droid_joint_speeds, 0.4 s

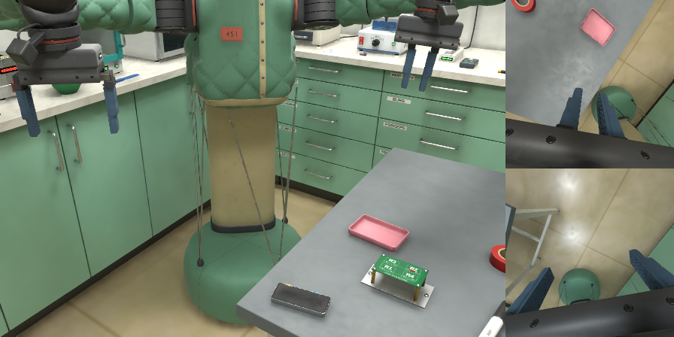R joints 100 49 -89 90 -84 98 -139, 853 -329 268, 0 0 -100, 0 -100 0, 110. L joints 109 58 -97 112 104 -88 30, 716 279 276, 4 -12 -99, -40 -91 9, 22. Torso joints 612. Camera 1518 -115 518, -89 9 -45, 10 99 -1

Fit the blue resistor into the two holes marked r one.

[0.00, 0.00, 0.00, 0.00, 0.00, 0.00, 0.00, 0.00, -0.22, -0.16, 0.08, -0.17, -0.01, 0.23, -0.69, 0.80, 0.000]
